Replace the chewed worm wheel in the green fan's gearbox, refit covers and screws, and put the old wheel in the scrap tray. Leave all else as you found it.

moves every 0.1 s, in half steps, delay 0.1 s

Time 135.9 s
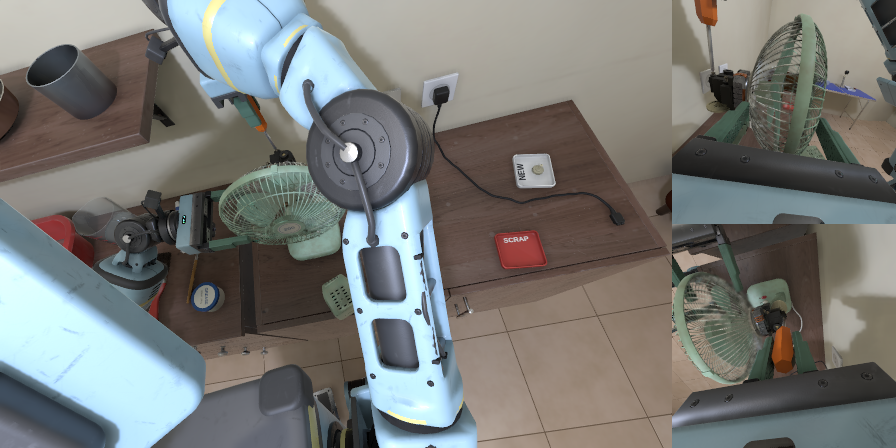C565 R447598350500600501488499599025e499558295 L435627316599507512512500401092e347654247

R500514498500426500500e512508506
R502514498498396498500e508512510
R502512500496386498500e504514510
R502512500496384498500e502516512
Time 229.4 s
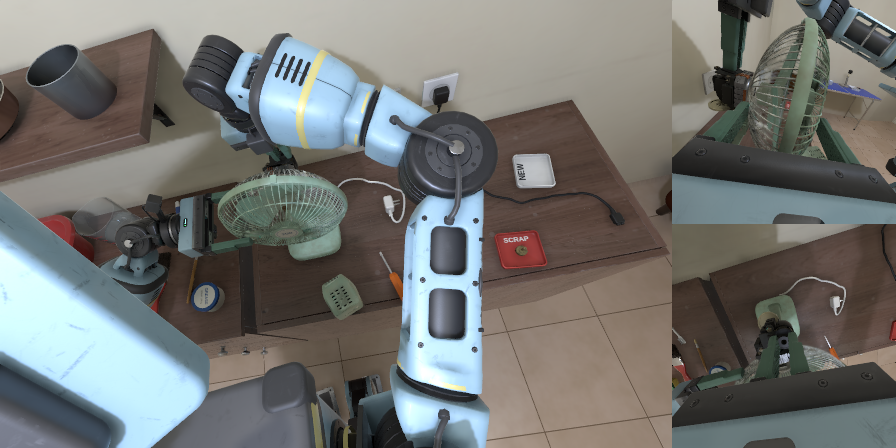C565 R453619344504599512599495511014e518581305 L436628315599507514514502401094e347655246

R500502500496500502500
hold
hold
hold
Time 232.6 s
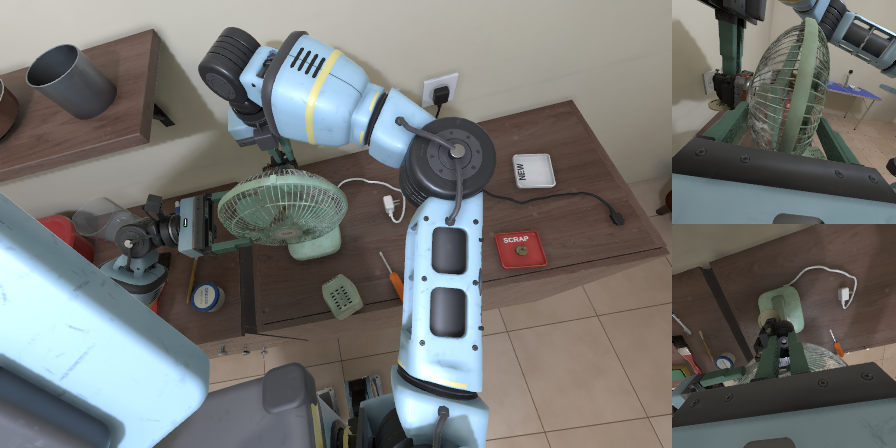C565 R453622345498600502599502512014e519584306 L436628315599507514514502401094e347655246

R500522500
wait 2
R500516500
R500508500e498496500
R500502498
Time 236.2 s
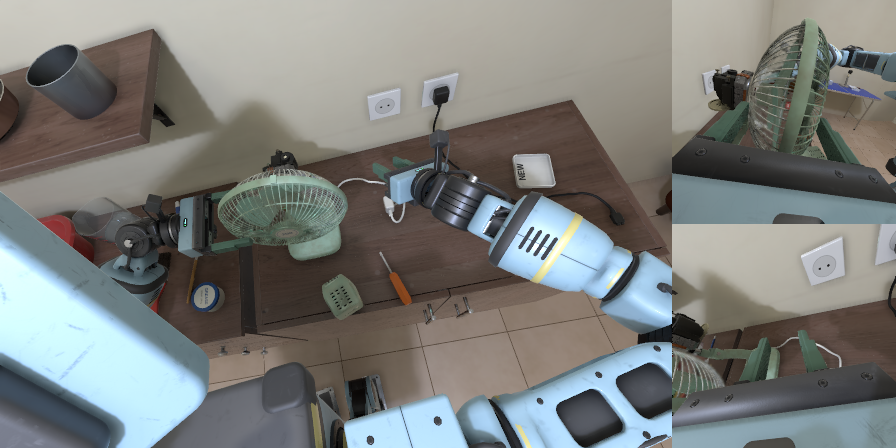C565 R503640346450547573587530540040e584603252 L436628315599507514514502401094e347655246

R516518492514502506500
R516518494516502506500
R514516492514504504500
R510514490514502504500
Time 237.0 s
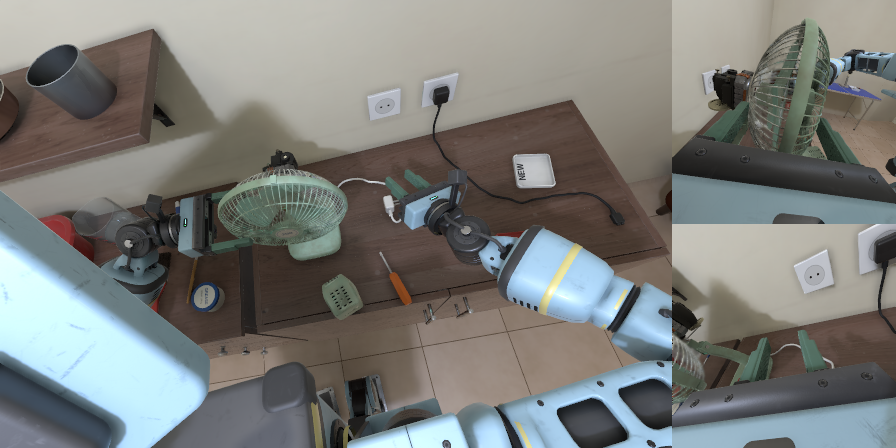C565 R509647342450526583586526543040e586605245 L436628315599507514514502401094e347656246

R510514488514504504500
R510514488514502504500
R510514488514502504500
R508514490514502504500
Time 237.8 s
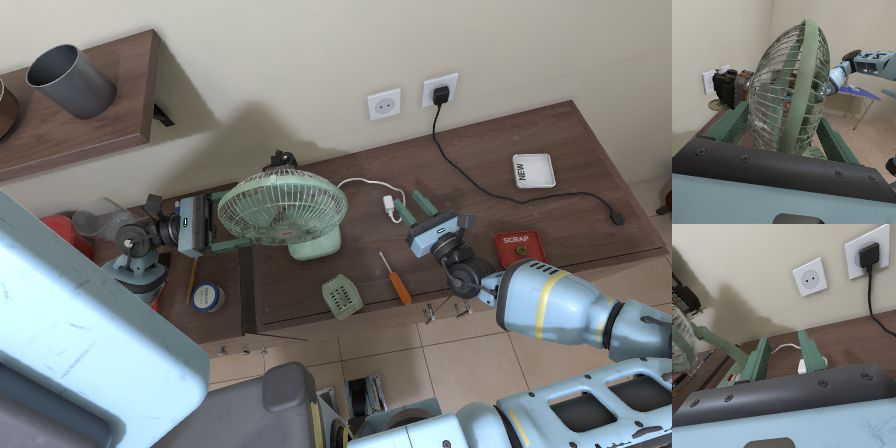C565 R513658332453508588587520544040e586607245 L436628315599507514514502401094e347655246

R481568398512506490500
R477566396512506488500
R477566398512504488500
R477566398512504490500e439586585
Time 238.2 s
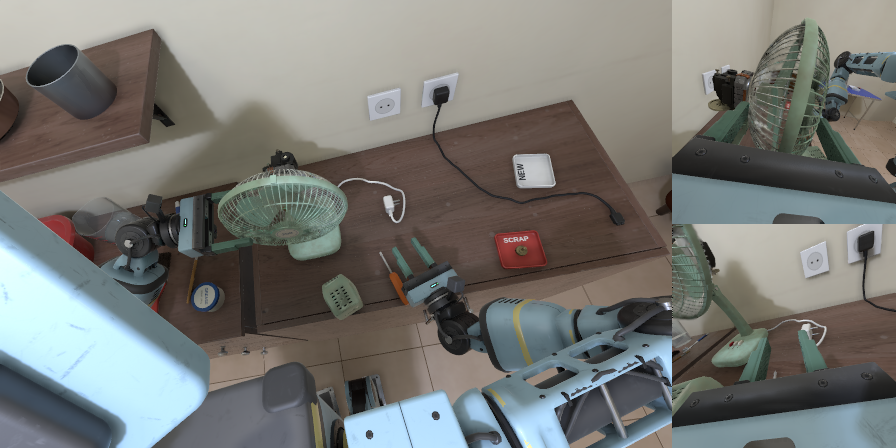C565 R510674309457503590590508542040e582612257 L436628315599507514514502401094e347655246

R483552420510504492500e445582561
R491524462
hold
hold
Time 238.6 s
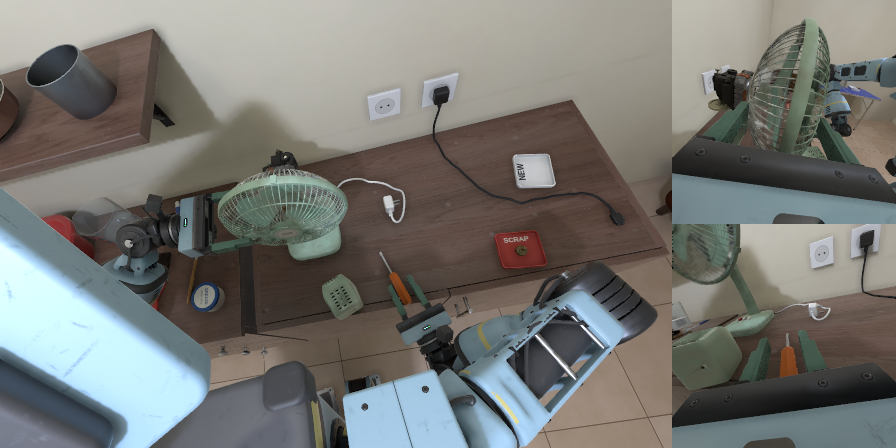C565 R506684292460500592592500540040e572627269 L436628315599507514514502401094e347656246

hold
R500502502
R500506502
R500528500e492522498
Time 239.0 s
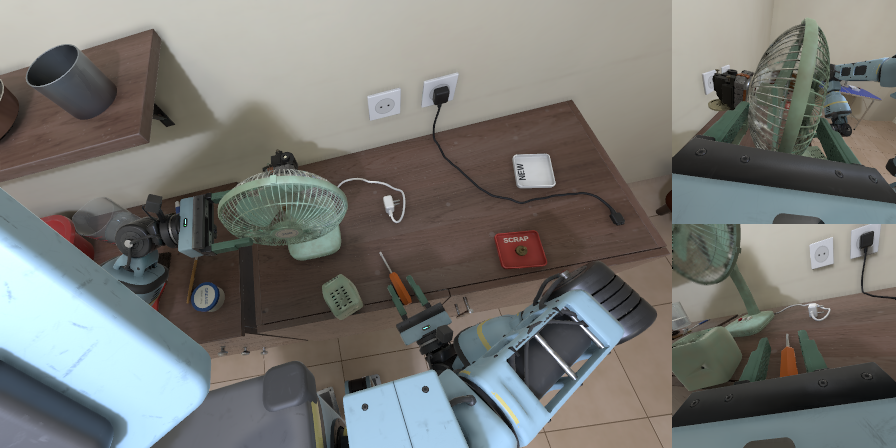C565 R506684293460500591591500540040e572627269 L436628315599507514514502401094e347656246

R500550500e486540494
R500548500e486538494
R500532500e492526494
R500516500
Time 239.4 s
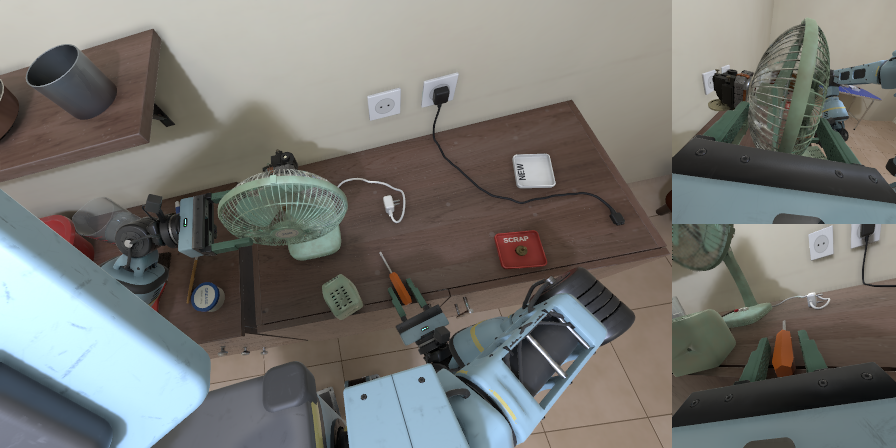C565 R506693293460500591591500540040e570633268 L436628315599507514514502401094e347656246

hold
hold
R500504500498500500460
hold
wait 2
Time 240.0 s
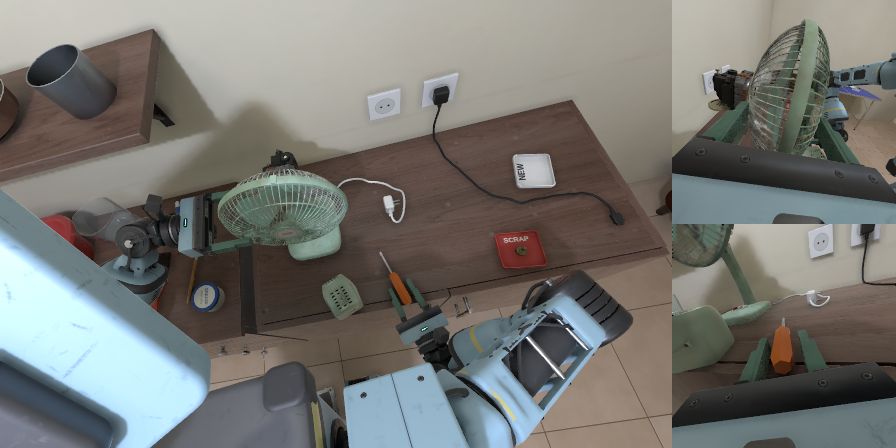C565 R506693293460500592592499540040e570634268 L436628315599507514514502401094e347656246

hold
hold
hold
hold
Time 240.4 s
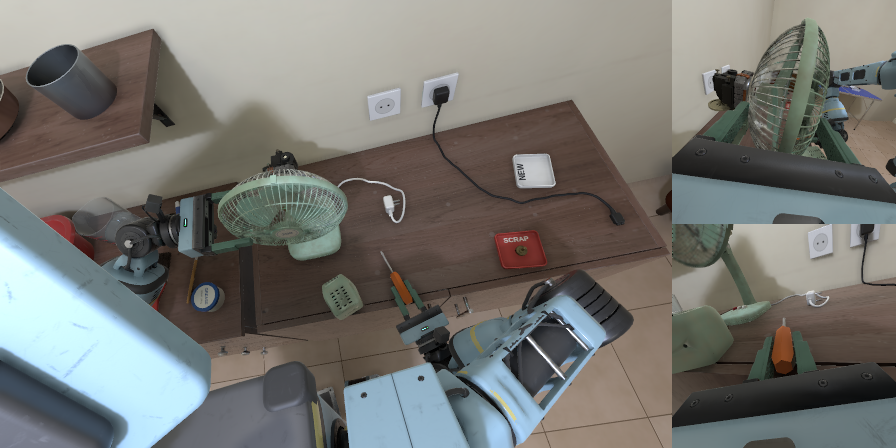C565 R506693293460500592592499540025e570634268 L436628315599507514514502401094e347656246

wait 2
R498468502e524476476
R500432510498500504500e549448449
R509416538494502516500e555428443
R515420568488502526500
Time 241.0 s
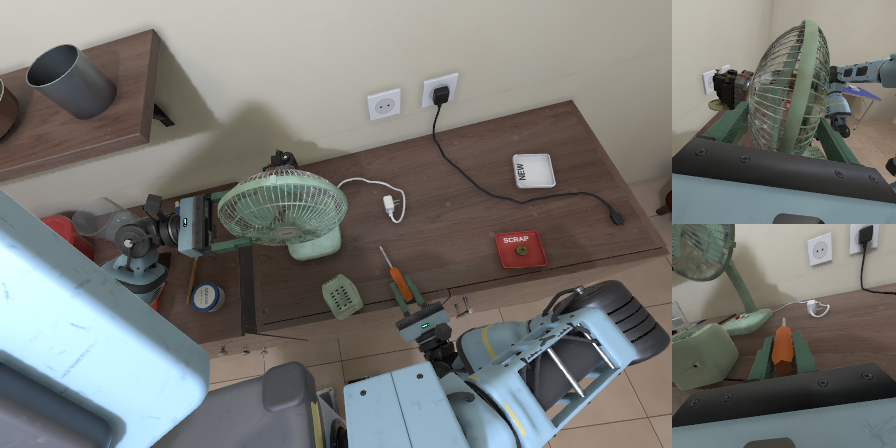C565 R506684295460500592592503540025e575629262 L436628315599507514514502401094e347655246

R517424588484502534500
R517428596482502536500
R519430598482502536500
R519428596482504536500
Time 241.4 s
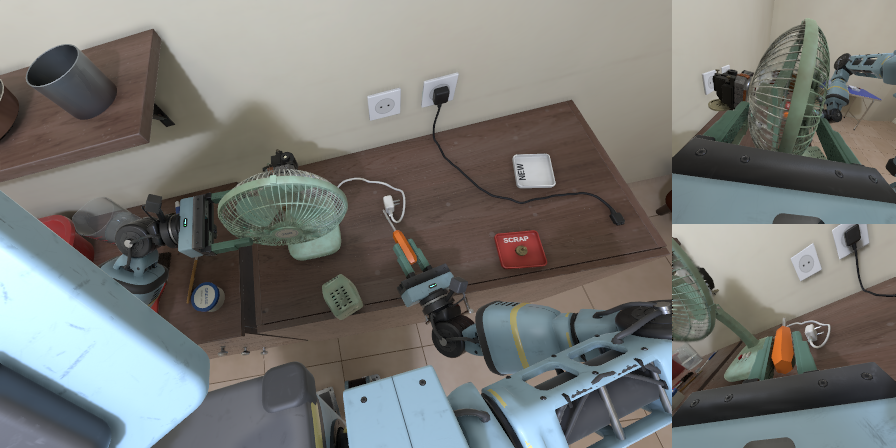C565 R510667314461501592588530536025e583613253 L436628315599507514514502401094e347655246

R513424592481504538500
R505422586481504538500
R499432568478508528500
R495444550474510518500
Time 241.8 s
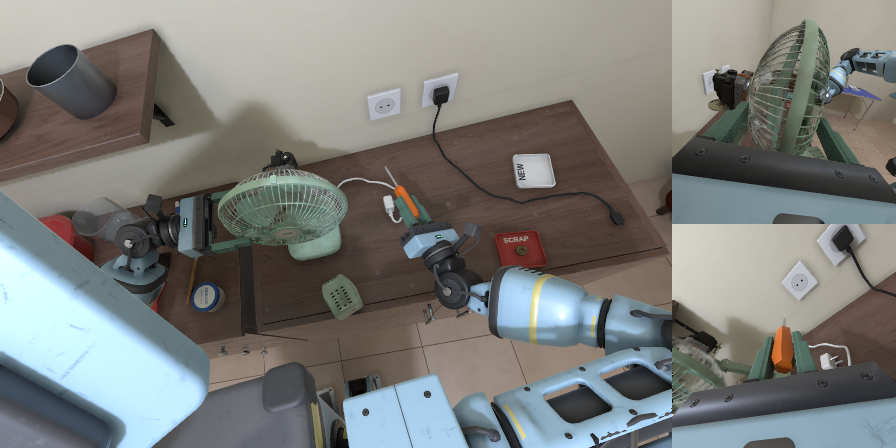C565 R512651334464504593576559527025e585605248 L436628315599507514514502401094e347655246

R493448540472508514500
R490450534474508512500
R486454526474508510500
R482456522474508510500
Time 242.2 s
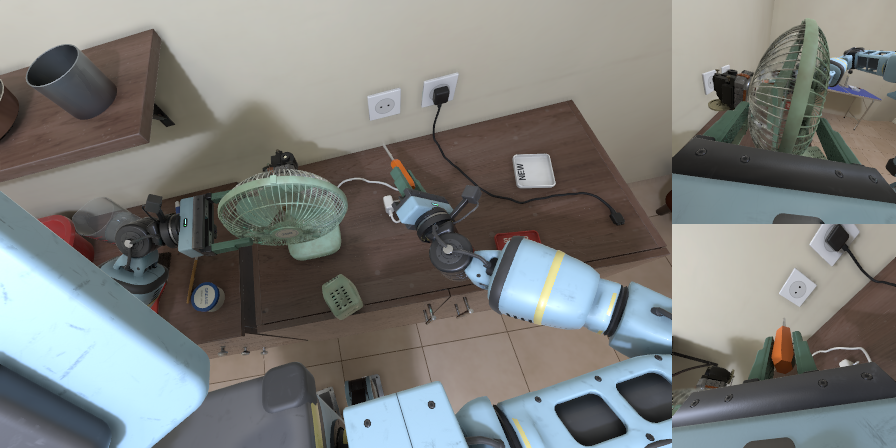C565 R510638342469521592570571507025e585603248 L436628315599507514514502401094e347655246

R484456522474510510500
R482454522472510512500
R480450522470510512500
R478446522470508512500
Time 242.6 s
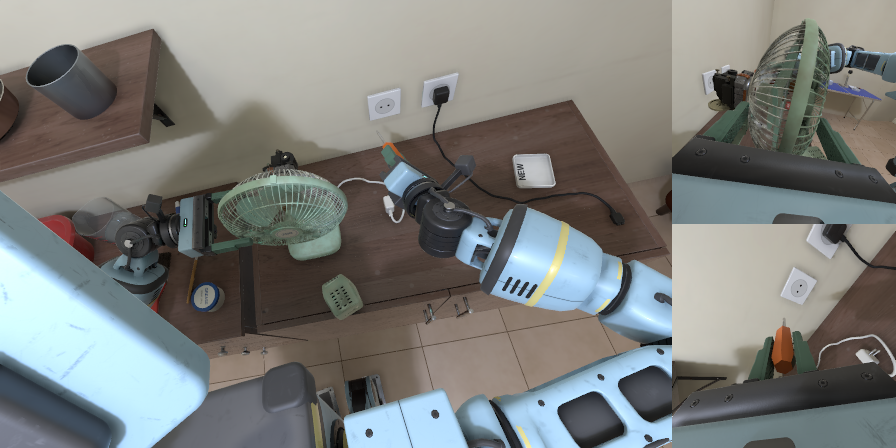C565 R506628347472535589564576490025e584603252 L436628315599507514514502401094e347655246

R474444522468510512500
R470432528460512517500
R462416533454514519500e449478593
R450410527448516521500e427458605
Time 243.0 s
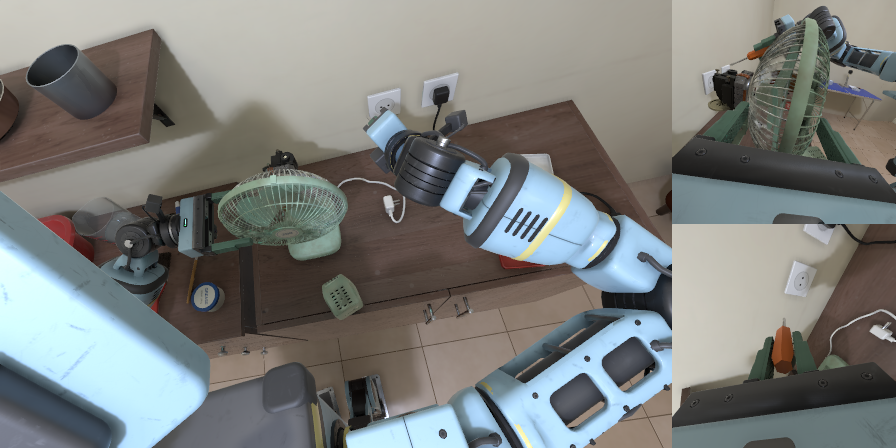C565 R500614352474555579554577464025e578602265 L436628315599507514514502401094e347655246

R438412519444518521500
R424424503440528515500
R412438487438538503500e367418596
R402454471440542493500e355410576
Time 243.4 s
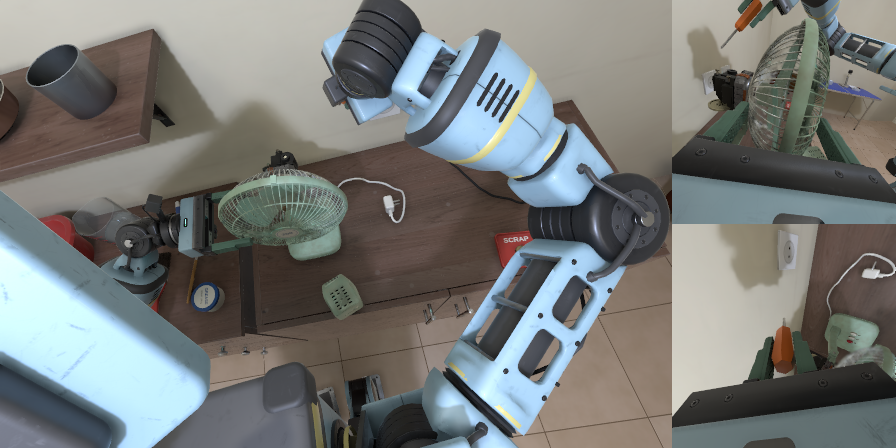C565 R485596355476581553535558426025e559592288 L436628315599507514514502401094e347655246

R395470457442542487500e355410548 Le502498496
R393480451444540487500e356402522
R395484451448538487500e358412502
R412488463464528492500e388436491
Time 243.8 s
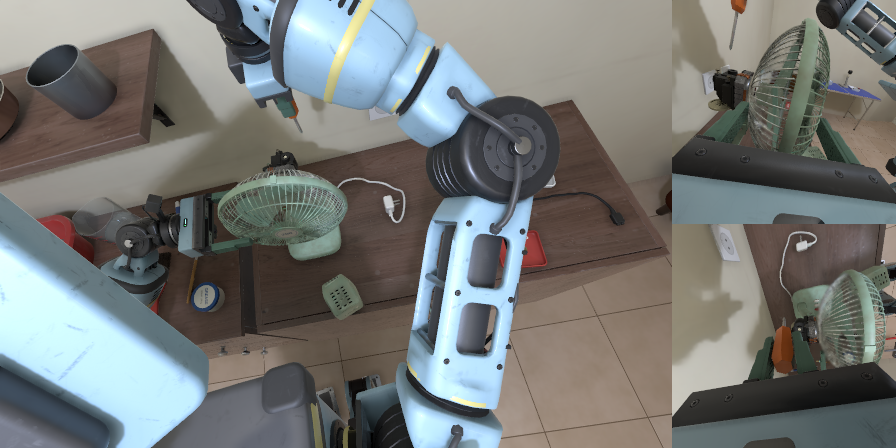C565 R462589345496599516511516402025e527571300 L436628315599507514514502401094e347655246

R430500479482516498500e424466493
R446512489494506500500e450492501
R454518493e464504504
R470514496e482504502
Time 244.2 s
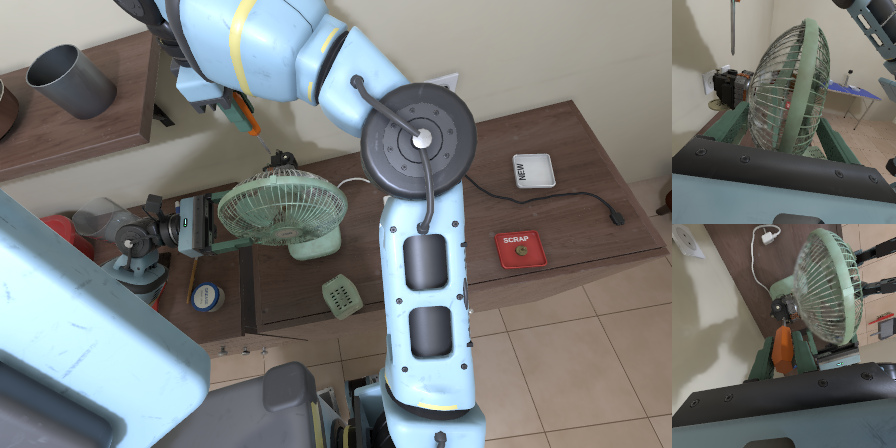C565 R446590340500600503501503400025e506563299 L436628315599507514514502401094e347656246

R490506500
hold
hold
hold
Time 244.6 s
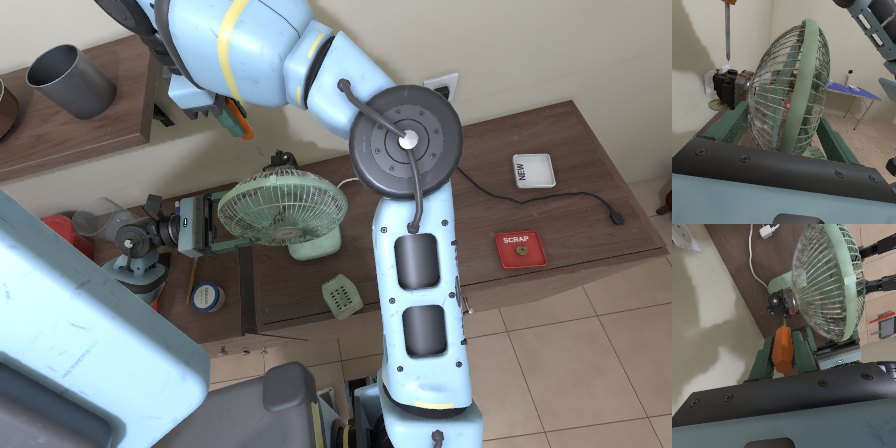C565 R445591340500600504501504400025e505563299 L436628315599507514514502401094e347656246

hold
R500500500498454498500
R500500500498406496500
R498500500500390496500e498508504
R498500500500390498500
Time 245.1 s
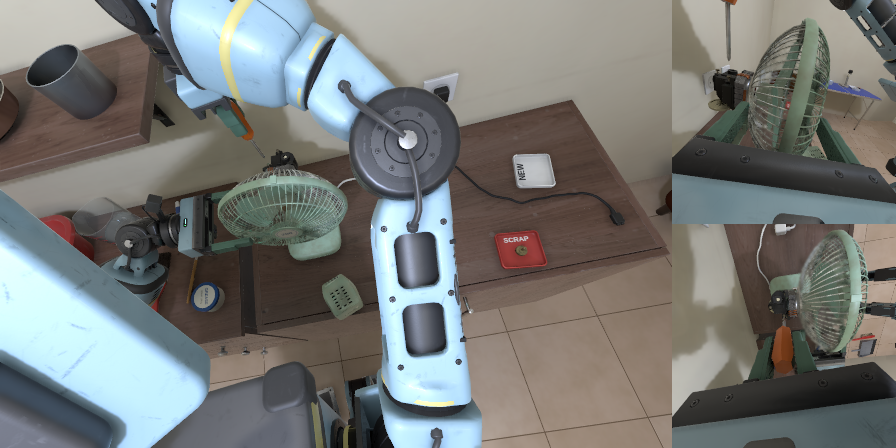C565 R445591340500600503535503406025e505564300 L436628315599507514514502401094e347656246

R498500500500390498500
R500502500500388496500e498508504
R498506500500388496500
R498512500500390496500e502514506
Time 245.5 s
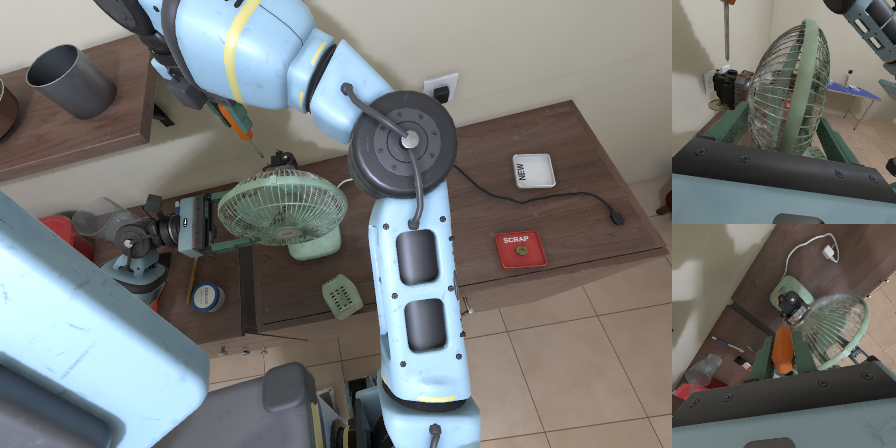C565 R444591340500600503593502464025e504566301 L436628315599507514514502401094e347656246

R500514500498390496500e502514506
R502512500498396498500e504512506
R500510500500436498500e502508504
R500502502500478500500e502502500
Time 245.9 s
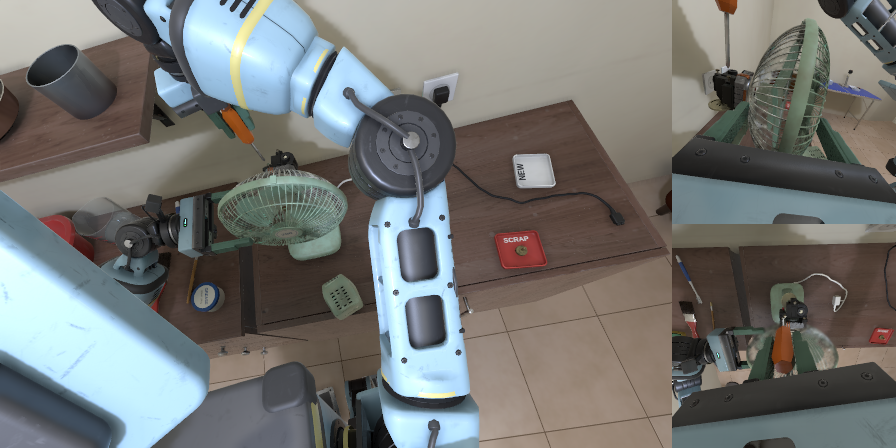C565 R444594340500600503590499543025e505569302 L436628315599507514514502401094e347656246

R500498500500496500500
hold
hold
hold
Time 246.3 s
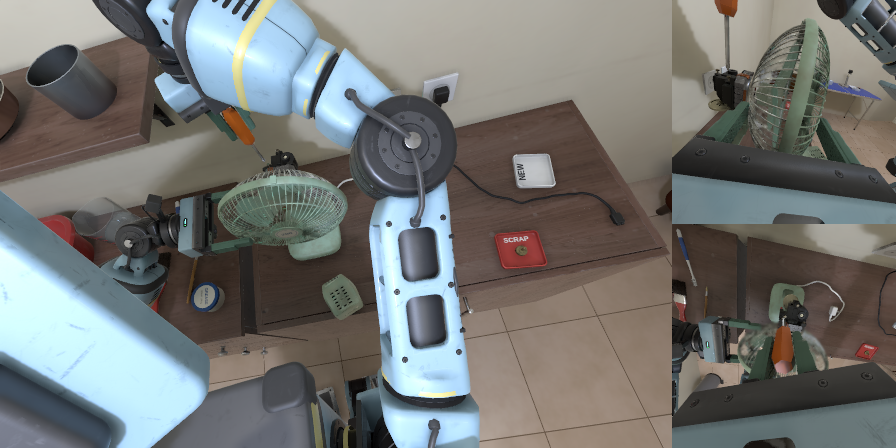C565 R444594340500600503585499552025e505569302 L436628315599507514514502401094e347656246

R502508502
R504514502e512498498
R504512500e510496498
R502506500e506492496
R500506500
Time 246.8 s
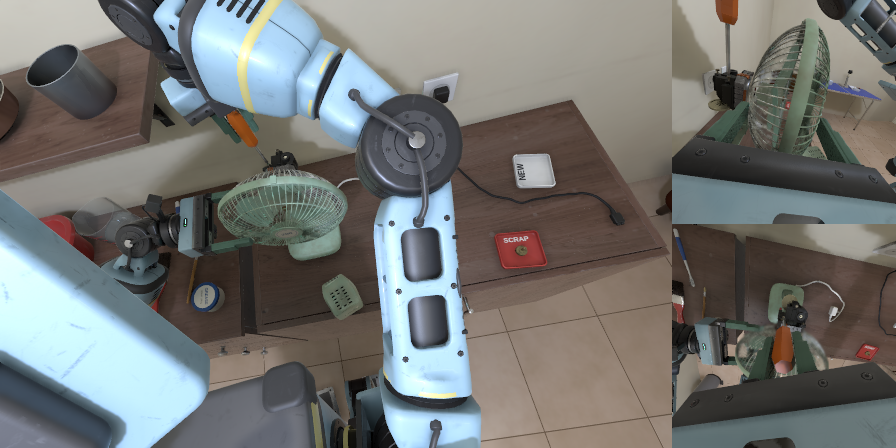C565 R445596340500600503585499552025e506569302 L436628315599507514514502401094e347656246

R500504500
R500504500
hold
hold
R500510500500522500500
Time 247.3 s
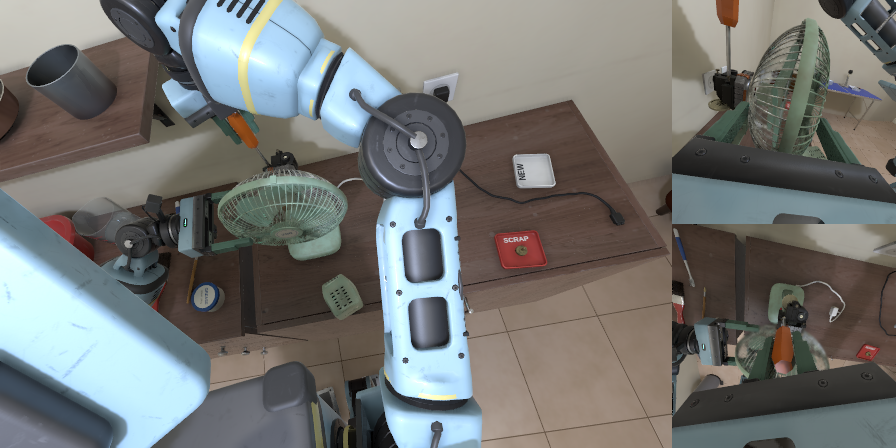C565 R445596340500600503585499552025e507568302 L436628315599507514514502401094e347656246

R500514500500550502500e506494498
R500514500500580502500e504480492
R500514502498606502500e500482492
R500514502498618502500e500490494
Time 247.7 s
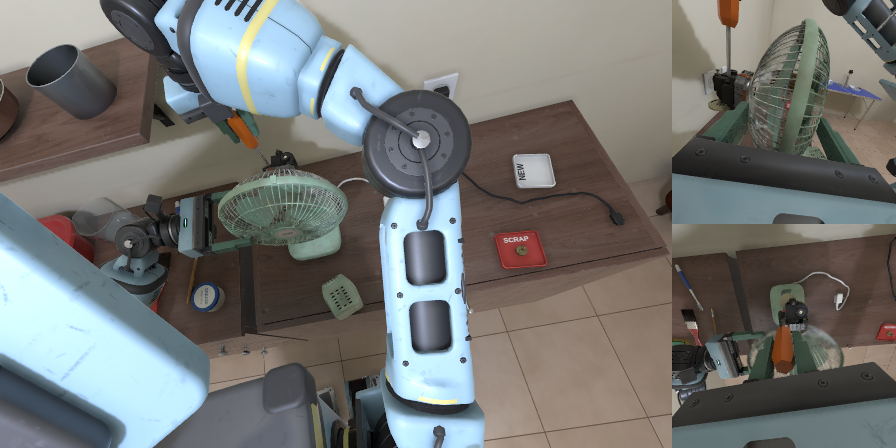C565 R445596340499600504598500520025e508566300 L436628315599507514514502401094e347655246

R500514502498618502500e498492496
R500514502498618502500e500492494
R500514502498620504500e498490496
R500514502498620504500e500490494
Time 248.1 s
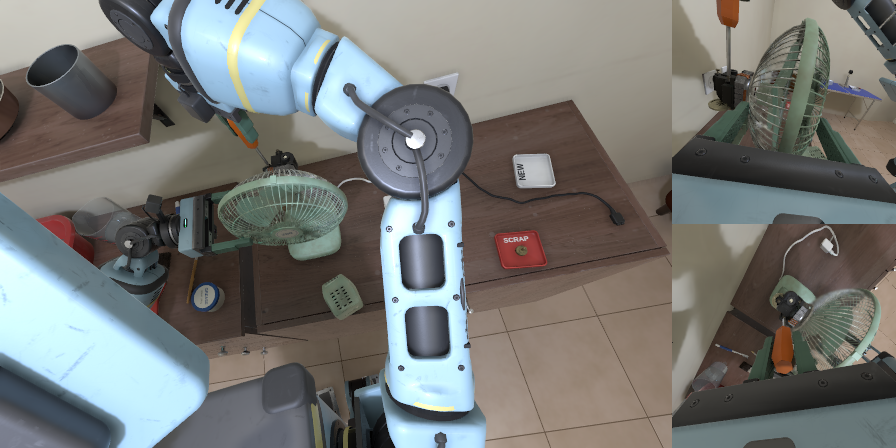C565 R445597340499600504577503437025e507563299 L436628315599507514514502401094e347656246

R500514502498620502500e498490494
R500514502498620502500e498490494
R500514502500618502500e498488494
R500514502500612502500e496490494
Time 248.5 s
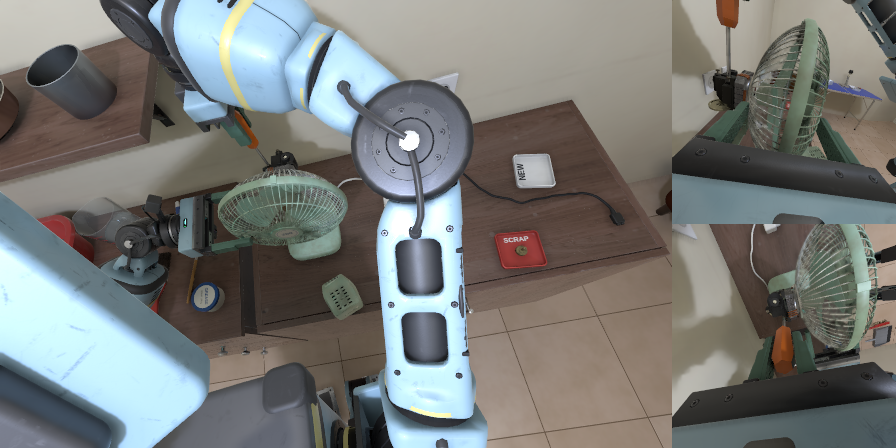C565 R444597340499600504498504400025e507559297 L436628315599507514514503401094e347656246

R500514502498606502500e498496496
R500514504498608504500
R502514504498616504500
R502514502500620502500e498488492
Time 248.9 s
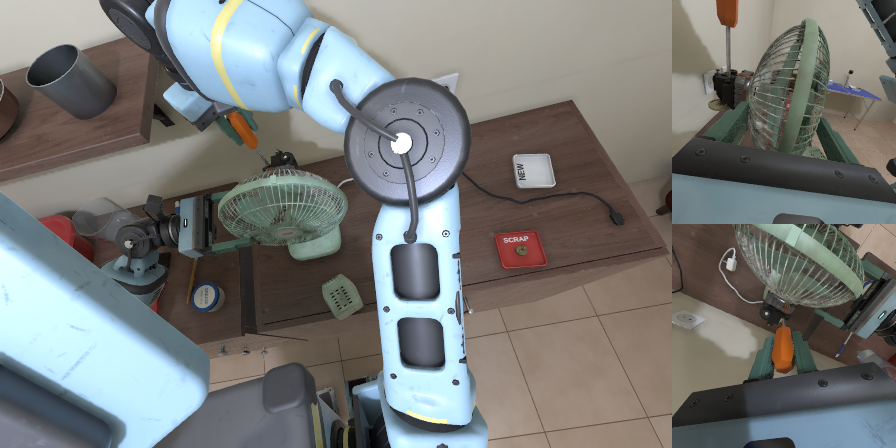C565 R444597340499600503426502433025e506557295 L436628315599507514514502401094e347656246

R502514502500620502500e496482488
R502514502500618502500e494482488
R502514502500618502500e494484488
R502514502500620502500e492484488
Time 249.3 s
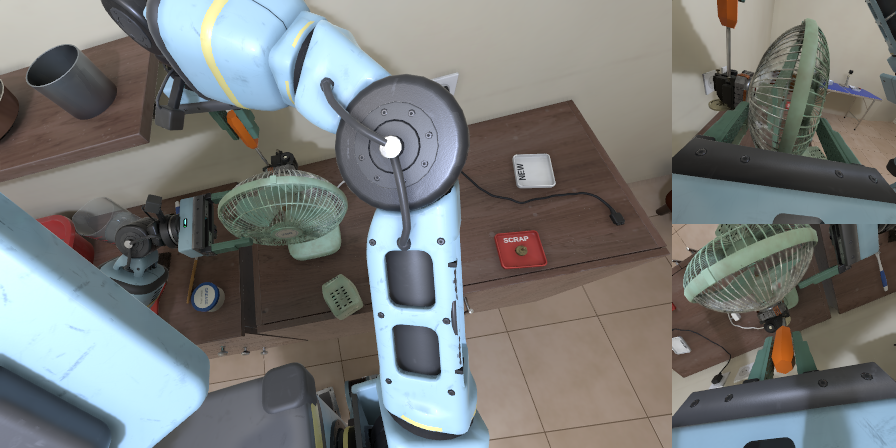C565 R445597340499600503401499516025e506553293 L436628315599507514514503401094e347656246

R502514502500620502500e492484488
R502514502500620502500e490484486
R502514502500618502500e488484486
R502514502500584502500e492490492
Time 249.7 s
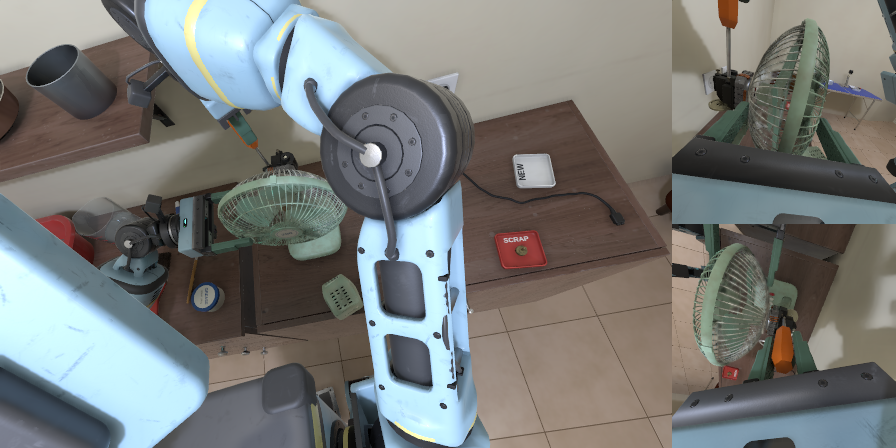C565 R445597340499600503461497592025e503548289 L436628315599507514514502401094e347656246

R502514502500536500500e496494496
Re496500500
hold
hold
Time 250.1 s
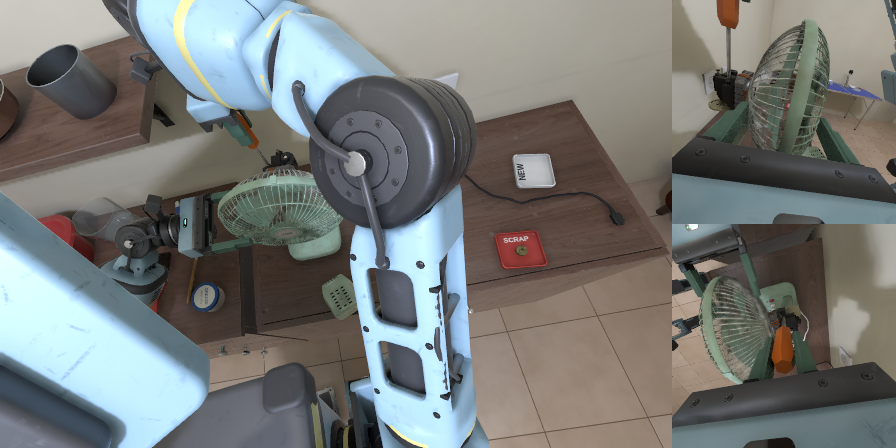C565 R445597340499600504486496599025e503547288 L436628315599507514514502401094e347656246

R500510502498484498500e504512512
R498506502498460496500e510528524
R498504502498432496500
R500504502498406498500
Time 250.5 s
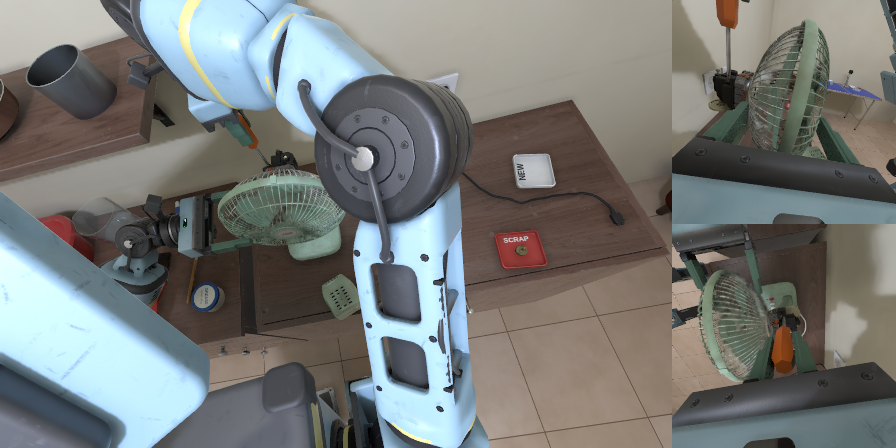C565 R444597340500600503466497594025e504551291 L436627315599507514514502401094e347656246

R500504502498392498500
R500504502500390498500
R498504502500390496500
R498504502498388496500e502520512
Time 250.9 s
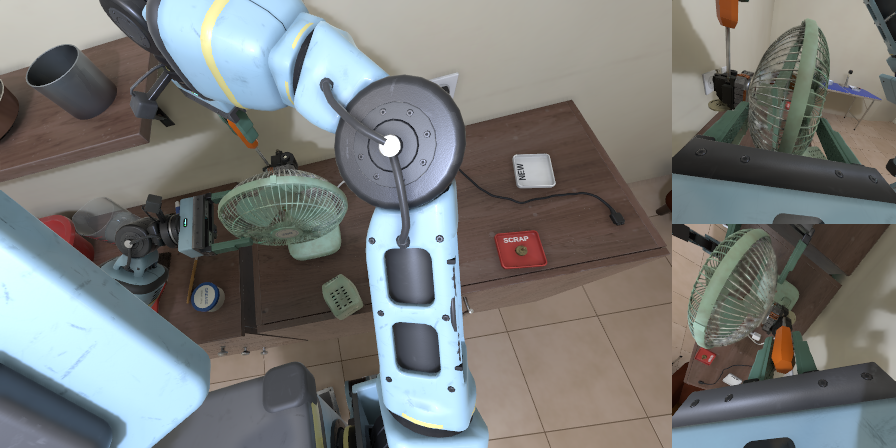C565 R445597340500600503414498551025e506555294 L436627315599507514514502401094e347656246

R498504502498390496500e500508504
R498504502500392498500
R498504500500392498500e504512508
R498504500498392498500
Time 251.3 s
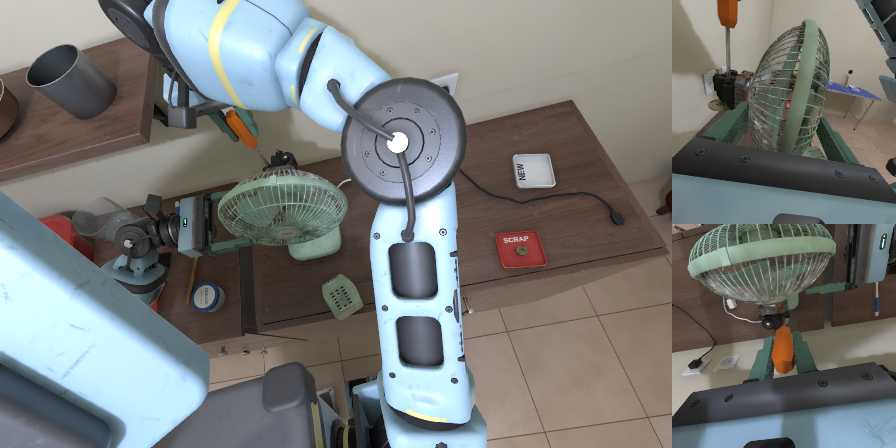C565 R444597340500600503404501471025e506558296 L436627315599507514514502401094e347656246

R498504500498390498500
R498504500498388498500e502514508
R498504500498388498500
R498504500498390498500
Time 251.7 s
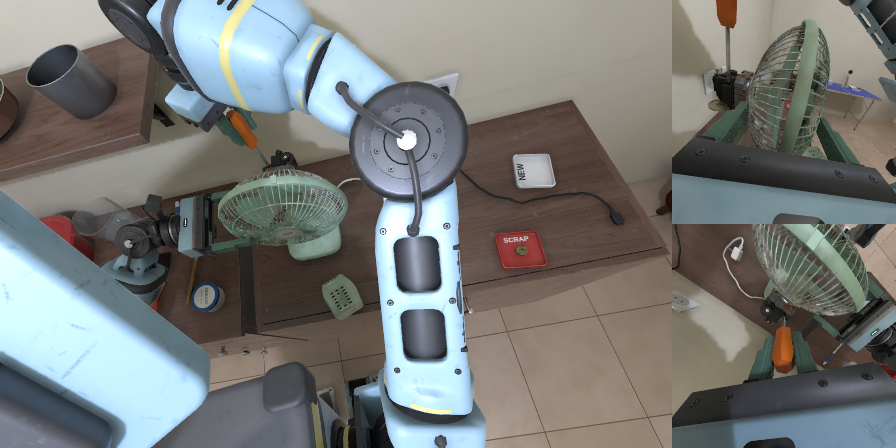C565 R444597340500600503457503410025e506561298 L436627315599507514514502401094e347656246

R498504500498390498500e502514508
R500504500498388498500
R500504500498388498500
R500504500498390498500e502512506
